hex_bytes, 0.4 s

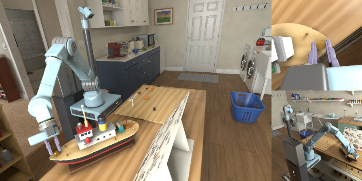R -350 439 479, 35 83 -43, -82 5 -58, 19. Base. Camera 1390, -2 39 92, 100 6 0

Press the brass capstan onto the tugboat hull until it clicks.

800800800800800800977800800800
